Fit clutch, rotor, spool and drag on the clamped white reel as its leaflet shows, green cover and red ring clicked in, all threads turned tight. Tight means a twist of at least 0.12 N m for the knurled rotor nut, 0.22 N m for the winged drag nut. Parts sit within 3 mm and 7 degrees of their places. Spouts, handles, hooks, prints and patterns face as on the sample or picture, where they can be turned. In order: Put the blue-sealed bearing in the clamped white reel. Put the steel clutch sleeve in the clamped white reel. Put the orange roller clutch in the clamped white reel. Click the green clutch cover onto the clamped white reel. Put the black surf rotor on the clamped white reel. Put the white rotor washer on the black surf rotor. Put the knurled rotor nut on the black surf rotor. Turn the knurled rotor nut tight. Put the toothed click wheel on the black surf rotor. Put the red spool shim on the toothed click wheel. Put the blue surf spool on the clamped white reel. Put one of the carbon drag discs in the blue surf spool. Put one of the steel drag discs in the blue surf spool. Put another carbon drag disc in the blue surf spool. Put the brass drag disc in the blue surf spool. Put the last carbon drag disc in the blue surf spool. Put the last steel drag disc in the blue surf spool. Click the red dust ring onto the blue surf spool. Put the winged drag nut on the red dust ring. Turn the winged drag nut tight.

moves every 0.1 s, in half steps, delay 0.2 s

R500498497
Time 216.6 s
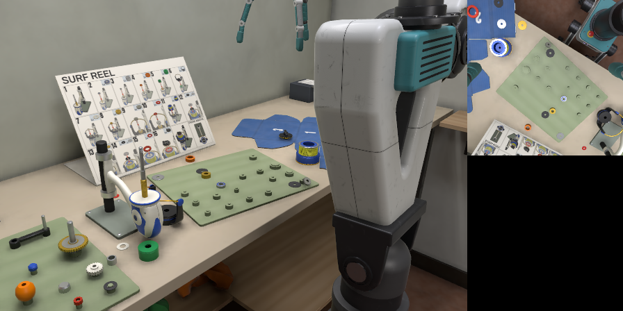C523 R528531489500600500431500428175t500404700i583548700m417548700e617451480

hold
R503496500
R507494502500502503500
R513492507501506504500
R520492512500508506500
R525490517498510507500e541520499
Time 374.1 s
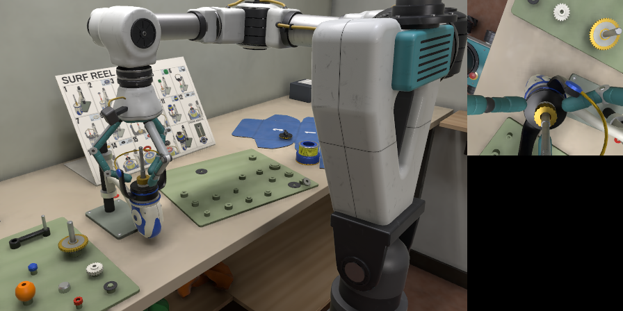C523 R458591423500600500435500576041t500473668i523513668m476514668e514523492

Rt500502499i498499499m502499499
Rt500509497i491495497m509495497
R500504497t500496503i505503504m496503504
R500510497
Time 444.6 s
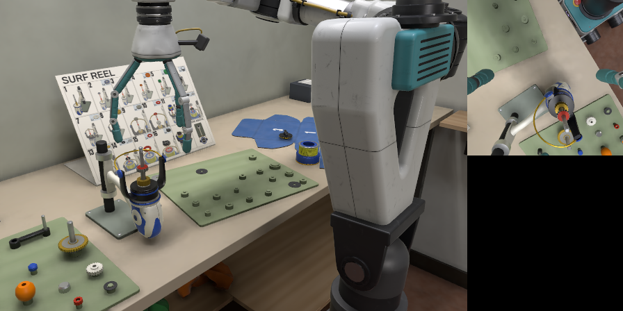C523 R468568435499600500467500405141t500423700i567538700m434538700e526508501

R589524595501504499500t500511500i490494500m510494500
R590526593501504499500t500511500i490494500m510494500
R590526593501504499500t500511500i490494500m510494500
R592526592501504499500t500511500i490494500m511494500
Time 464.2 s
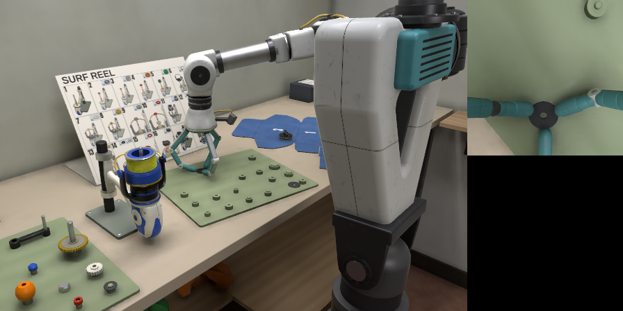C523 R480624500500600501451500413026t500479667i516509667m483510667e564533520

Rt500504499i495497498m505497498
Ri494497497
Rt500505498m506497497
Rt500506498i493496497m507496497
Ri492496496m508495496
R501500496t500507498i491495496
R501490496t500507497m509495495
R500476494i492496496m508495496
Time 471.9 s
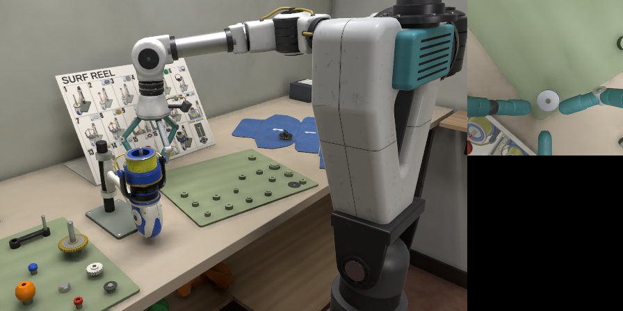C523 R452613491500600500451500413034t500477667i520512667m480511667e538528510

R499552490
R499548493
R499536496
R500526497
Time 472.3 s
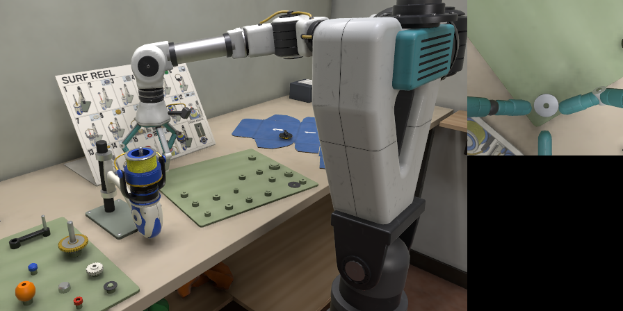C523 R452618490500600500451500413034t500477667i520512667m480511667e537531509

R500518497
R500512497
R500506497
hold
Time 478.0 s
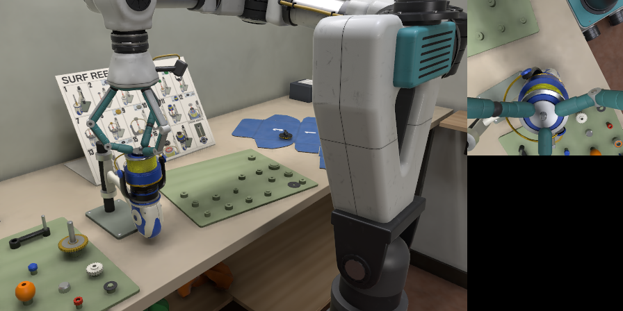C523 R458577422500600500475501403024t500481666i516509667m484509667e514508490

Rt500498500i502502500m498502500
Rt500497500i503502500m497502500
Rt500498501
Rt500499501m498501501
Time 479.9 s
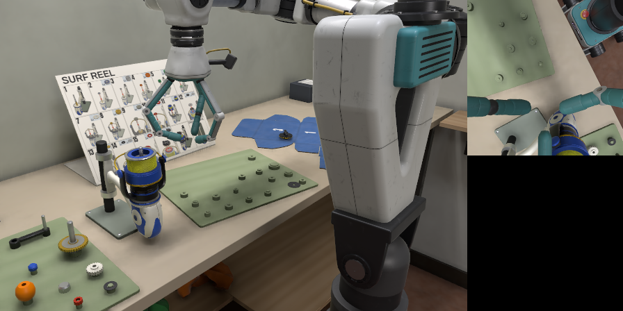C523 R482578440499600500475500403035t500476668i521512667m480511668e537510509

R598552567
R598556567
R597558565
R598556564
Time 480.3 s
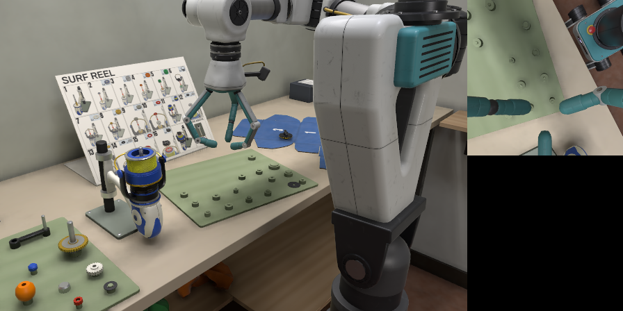C523 R498586452499600500475500403035t500476668i521512667m480511668e557515518

R598554564
R599554565
R599552565
R599552565
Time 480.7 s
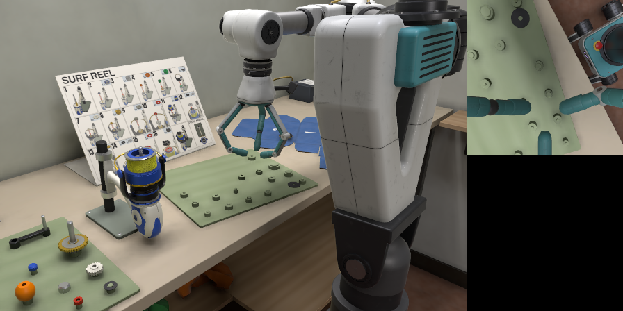C523 R515596463500600500475500403035t500476668i521512667m480511668e581522522

R594548562
R584546555
R559544538
R535540522
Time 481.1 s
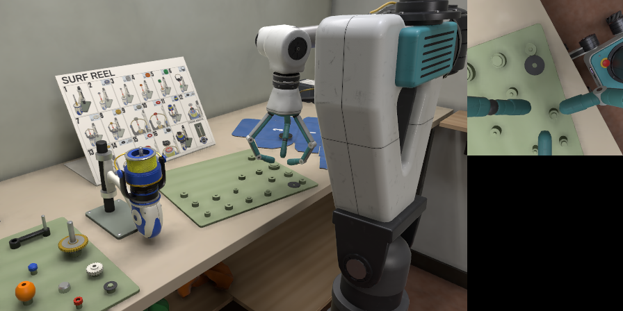C523 R532605475500600500475500403035t500476668i521512667m480511668e608526519

R514526509
R504512501500500500500
hold
hold
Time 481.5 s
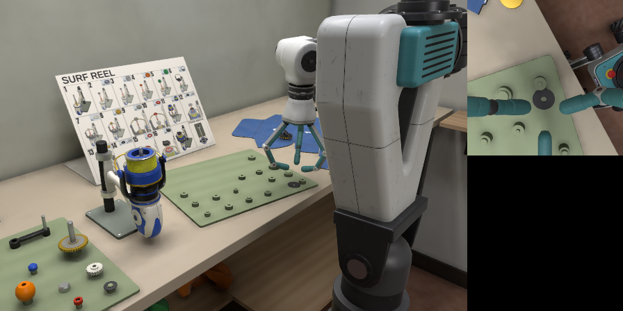C523 R540612480500600500475500403035t500476668i521512667m480511668e620528515

hold
R497520497
R496540496e494506503
R496550496
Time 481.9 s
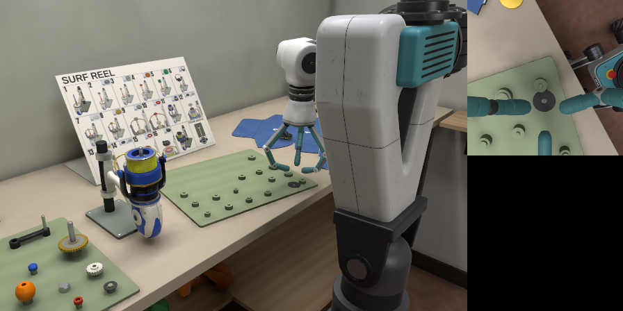C523 R540613480500600500475500403035t500476668i521512667m480511668e620528515

R496546496
R497534497
R501526496
R500518497
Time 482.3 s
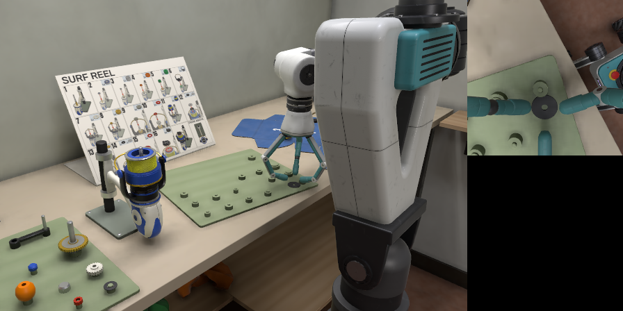C523 R539620480500600500476500403035t500476668i521512667m480511668e618529516

R500514497
hold
hold
hold
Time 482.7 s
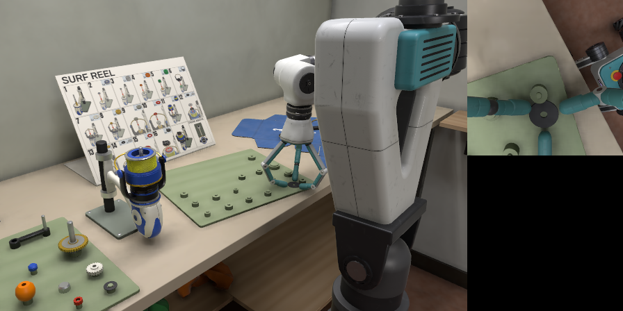C523 R539624480500600500475500403034t500476667i521512667m480511668e617531516

Rt500504501i496498500m504498500
hold
Ri496498500m504498500
Rt500499501i500499500m501500500
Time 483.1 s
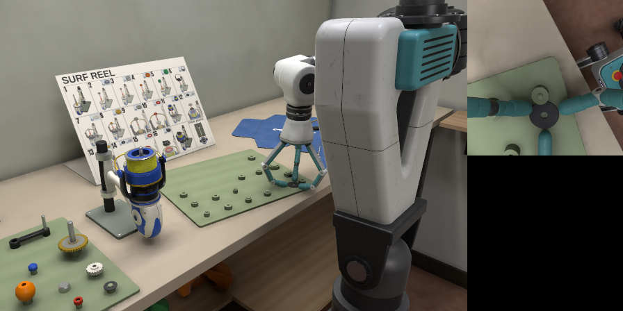C523 R539624480500600501475500403030t500479666i518511667m482511667e617531516

Rt500503499i496497498m505497498
hold
hold
hold
hold
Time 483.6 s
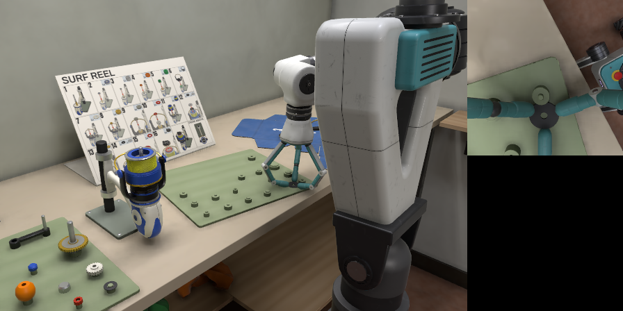C523 R539624480500600500475500403026t500481666i517509666m483509667e617531516

hold
R500490497
R500478497
R499458496t500502499i495498498
R492442491t500503498m505498497
R469432477t500504498i494497498m506497497
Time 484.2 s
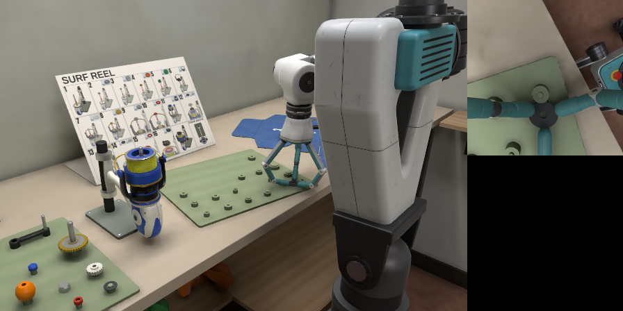C523 R539623480500600500475500403025t500481666i517509666m484509667e617531516

R443428458
R420430441e385482531
R408432431i495497497e361480529
R404434429e353476520
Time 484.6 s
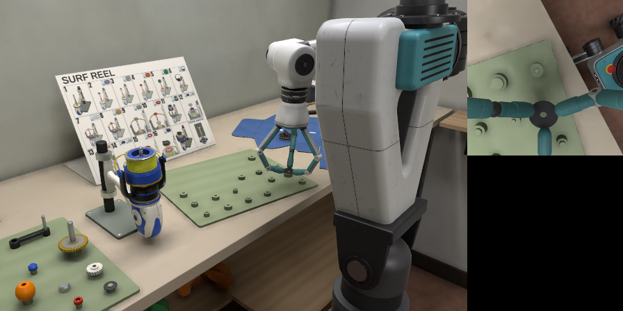C523 R533612476500600500475500403025t500481666i517509667m484509667e612528518

R401436426m505497498e353476512
R401438426e356474500
R401440426t500503499e360472491
R401440426i496497498
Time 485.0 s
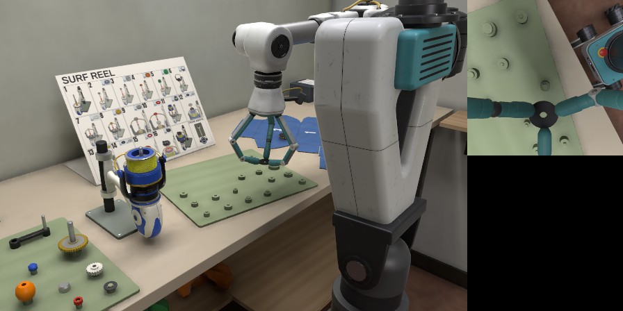C523 R517601465500600500475500403025t500481666i516509667m483509667e587524522

R399440428
R399442428
R399442428
R399444425
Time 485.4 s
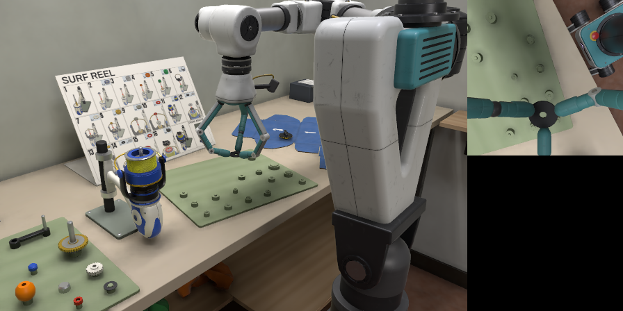C523 R500591453500600500475500403025t500480666i517509667m483509667e561519519

R399442425
R401444423
R401444423
R401446423
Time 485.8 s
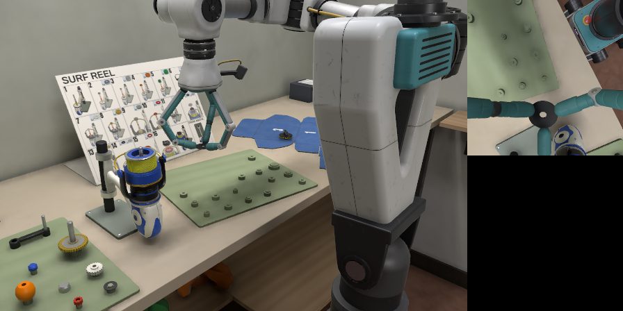C523 R483582441501600500475500403025t500480666i517509667m483509667e540514511

R402450425
R411458431
R426472441
R451498461
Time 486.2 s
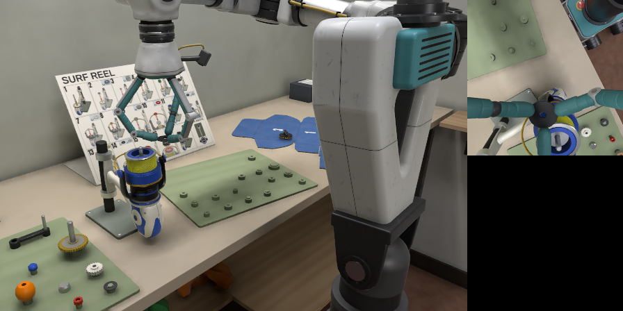C523 R466573429501600500475500403025t500480666i517509667m483509667e523509499

R476518481
R493522493
hold
hold
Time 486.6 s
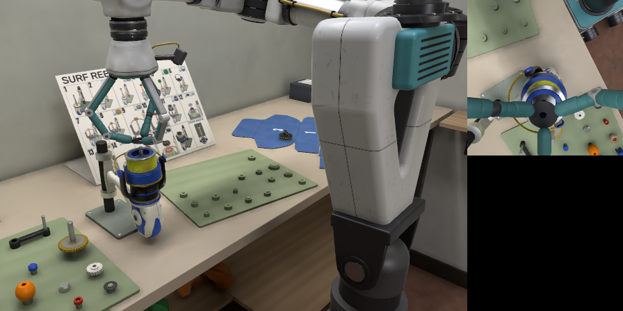C523 R458573423500600500475500403025t500480666i517509667m483509667e514507490

R500500497
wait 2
R500506497
R499512496
R499516496
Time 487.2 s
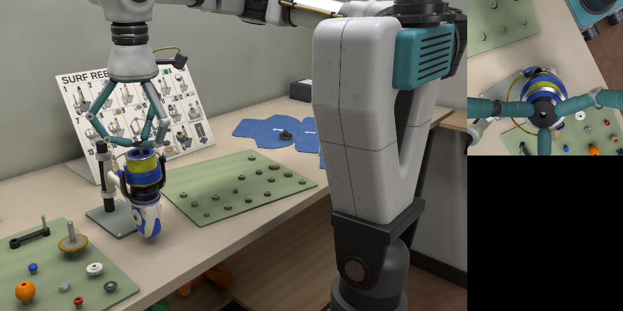C523 R458574423500600500475500403025t500480666i517509667m483508667e514508491

R500516497
R500510497
hold
hold
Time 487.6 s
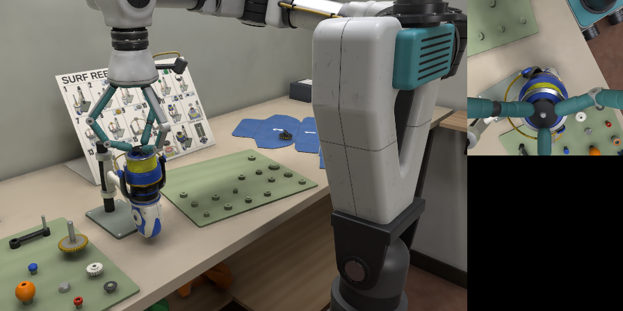C523 R458576422500600500475500403025t500480666i517509667m484509667e514510491

Rt500504498i497497499
hold
hold
Rt500502499i498499499m502498499
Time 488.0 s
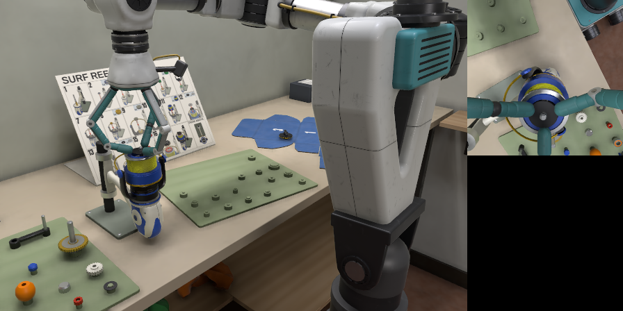C523 R458577422500600500475500403025t500480666i517509667m484509667e514510491

Rt500500501i499500500m500499500
Rt500499500i500501500m499500500
Rt500498500i502501500m498501500
Rt500497500i503501500m497502500
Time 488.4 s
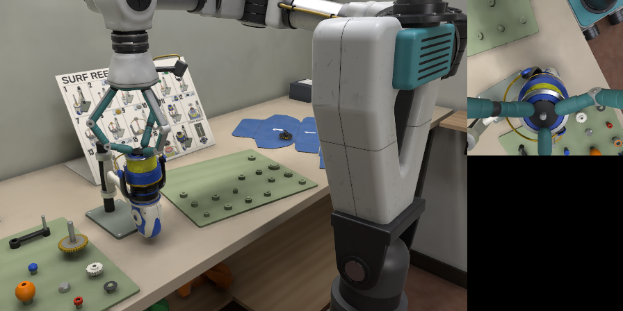C523 R458577422500600500475500403025t500480666i517509667m484509667e514510491

Ri503502500m496503500
hold
Rt500499501
Ri500501500
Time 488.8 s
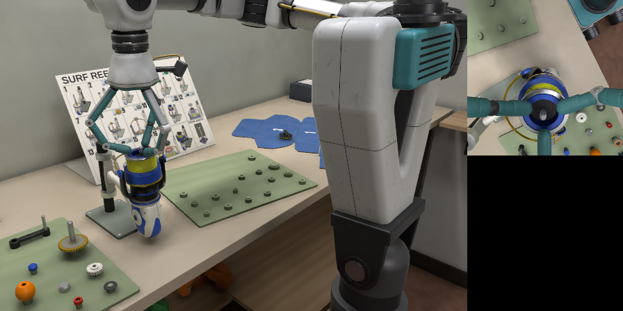C523 R458577422500600500475500403032t500477667i520510667m481510667e514510491

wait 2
R501474499
R507456502500498500500
R532456519501490501500
R562478538500482500500
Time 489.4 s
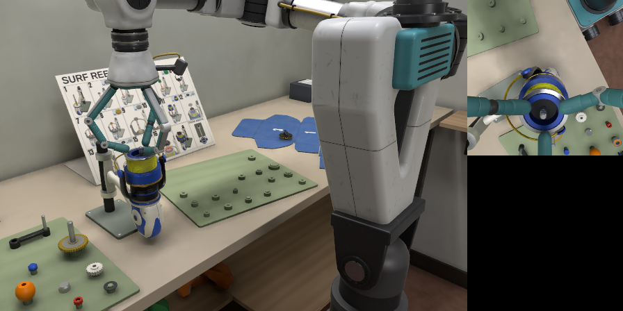C523 R458575422500600500475500403034t500476668i520512667m479512667e514510491

R590504558500474500500
R606520570500472500500
R613530574501472499500
R615534575501472499500
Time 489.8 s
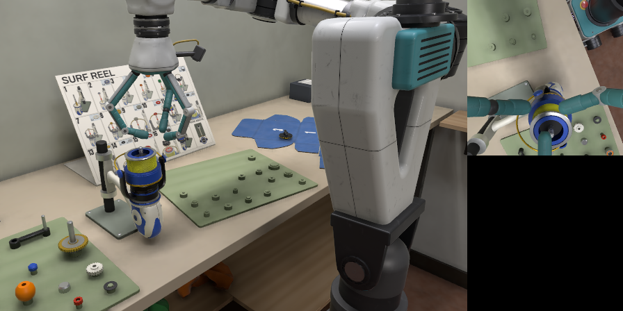C523 R468572429499600500486500401034t500476668i520512667m479512667e521508497

R613536574500474497500e618528570
R613538574500474497500e629526564
R613540574500474497500e636530557
R612540573501474499500
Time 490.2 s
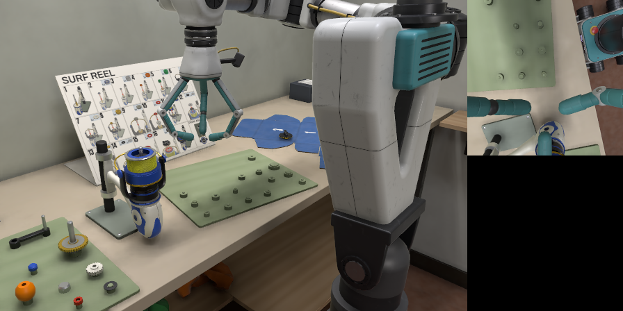C523 R487578443499600500502500400034t500476668i520512667m479512667e540512511

R612542573501474499500
R611542574501472499500
R611544574501470499500
R612544573501470499500
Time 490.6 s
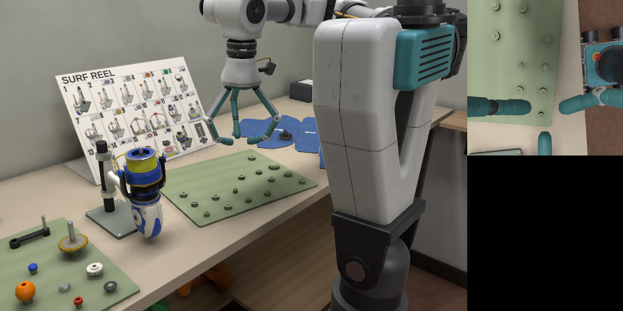C523 R506586456499600500517500401034t500476668i520512667m479512667e564518520

R612544573501470499500
R609544573501472499500e684518475
R609544573501472499500e689512459
R611544574501472499500e689506442
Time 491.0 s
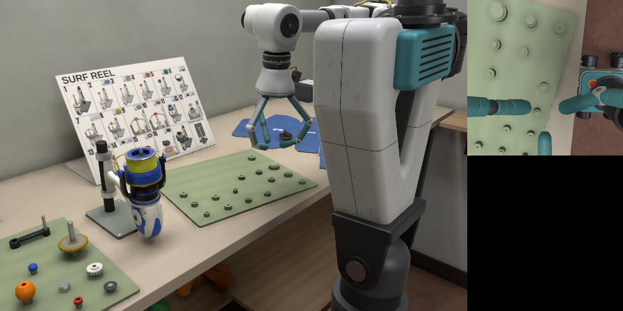C523 R525593469499600500534500406034t500476668i520512667m479512667e593523522

R612542573501472499500
R613540574501472499500
R611540574501470499500
R611540574501470499500
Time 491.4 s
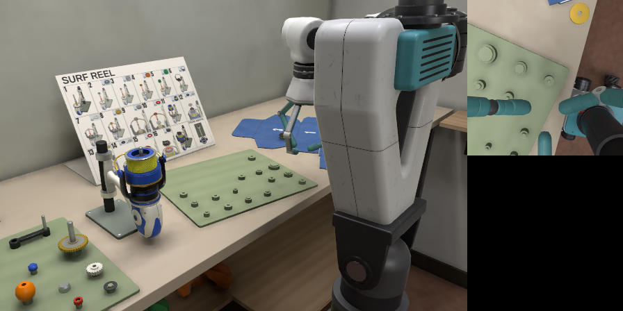C523 R544601482499600500549500413034t500476668i520512667m479512667e624525514

R605540571501466499500
R595540564501466499500
R571540545501472499500
R545536529500482500500
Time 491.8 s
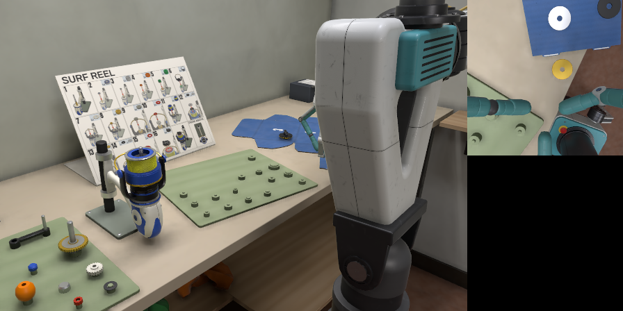C523 R562608494500600500564500423034t500476668i520512667m479512667e648524498

R521526513
hold
hold
hold
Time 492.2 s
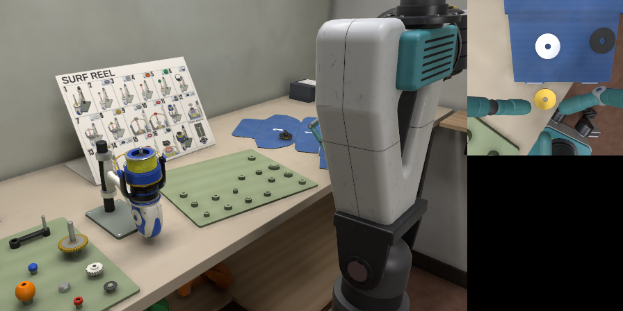C523 R570614500500600499571500430034t500476668i520512667m479512667e656523490

hold
hold
hold
R497496497
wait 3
R500518497
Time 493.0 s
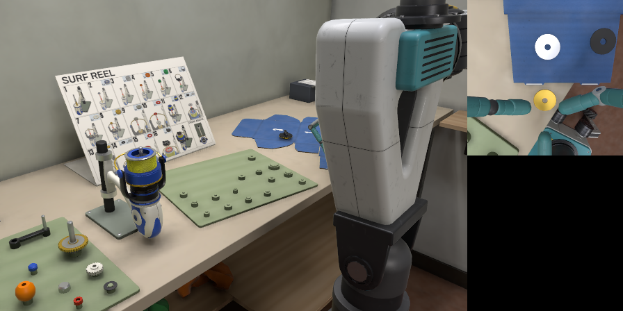C523 R570614500500600500571500430034t500476668i520512667m479512667e656523490

R499538496
R499550496
R499548496
R499536499
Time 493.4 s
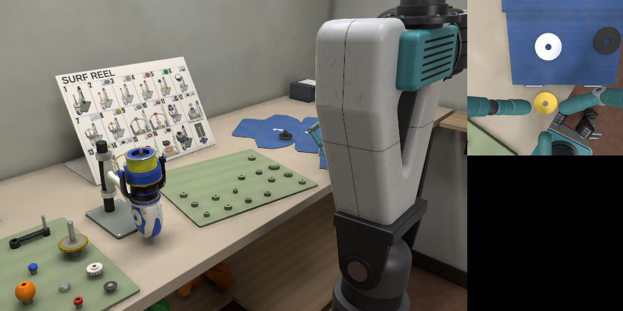C523 R570618500500600500571500430034t500476668i520512667m479512667e656523490

R500526497
R500518497
R500512497503498500500
hold
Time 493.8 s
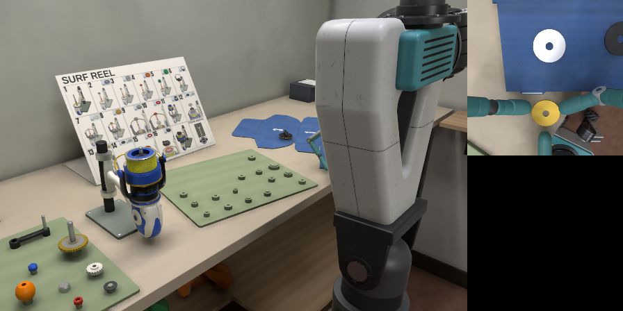C523 R570625500500600499571500430034t500476668i520512667m479512667e654524492

hold
Rt500499501
R500502497
Ri501500500
hold
Rt500504501i496498500m504498500
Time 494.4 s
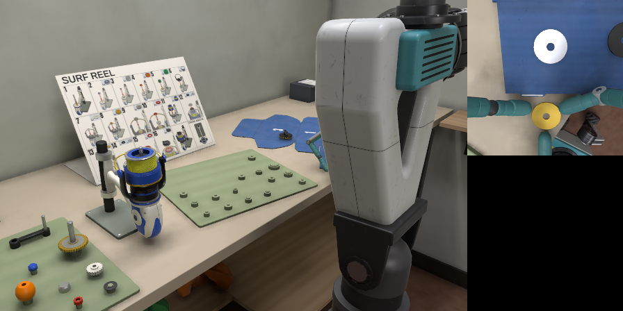C523 R570626500499600501572501430034t500477667i520512667m479512667e653524493

R500502497499500499500
R501502496t500504501i496498500m504498500
Rt500501500i498499499
Rt500503499i496497498m504498498
hold
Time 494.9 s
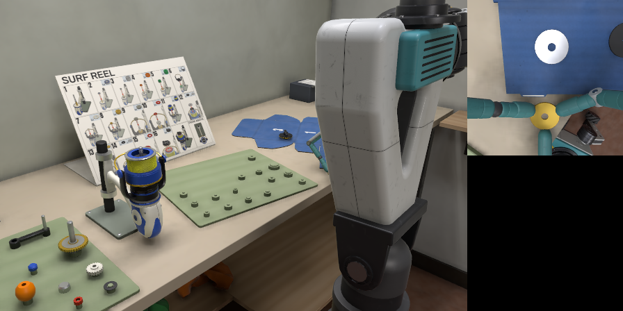C523 R569626500500600500572501430026t500482667i517510667m483510667e653524493

Ri495497498m505498498
Rt500503499m505497498
Ri493497498m506497498
hold
Rt500505498i492496497m507496497
Ri491496496m508495496
R500498497
R500488497t500507497i490495495m509494495
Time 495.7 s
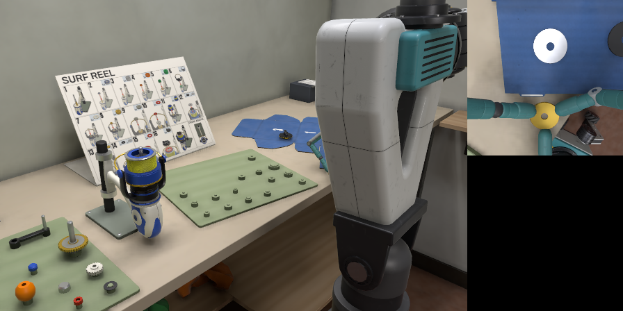C523 R570626500500600500572500430024t500483666i517509667m483510667e653524493

R500474497t500506498i491496496m508495496
R499454496500502500500t500505498m507495497
R490440490500506500500i492497497m507496497
R461436471500518500500t500504498i493497497m506496497
R430436451500528500500
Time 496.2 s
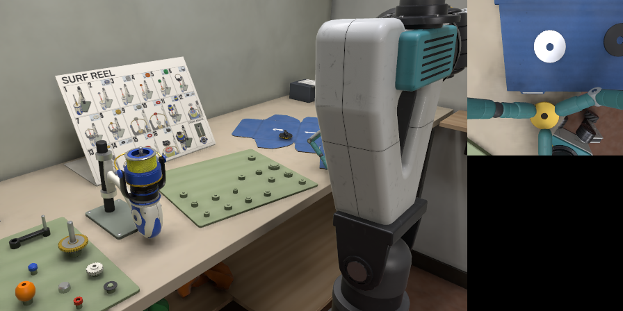C523 R570623500500600500572500430024t500483666i517509667m483510667e654523492

R404440432500534500500
R392442423500534500500i493498497
R390446420500530500500e371510588
R388450419500530500500e354504585
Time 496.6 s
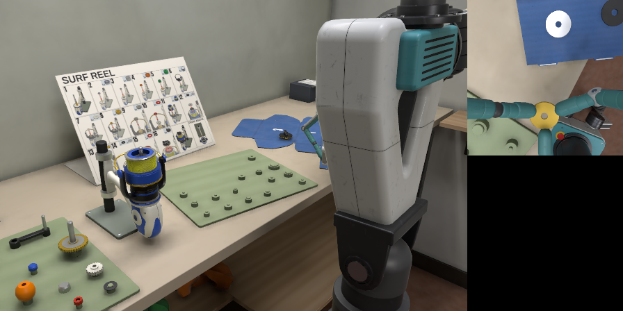C523 R560612494500600500562500421024t500483666i517509667m483510667e647525498

R388450419500530500500t500503498i494497497m505496498e345494578
R388452419500530500500
R388452419500532500500
R387452420500534500500m505497498
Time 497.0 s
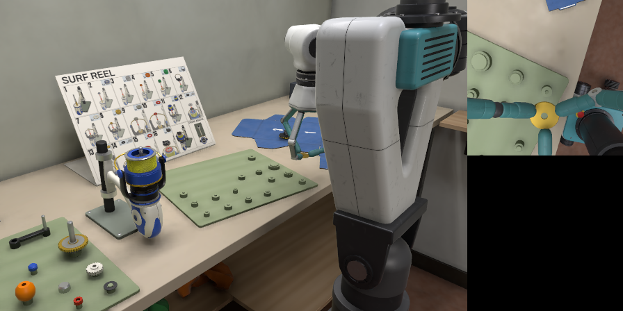C523 R542604481500600501547501412024t500482666i516509667m483510667e623526514

R387452418500536500500e326484524
R387452418499536501500e332478507
R388452419500534500500
R388452419499530501500
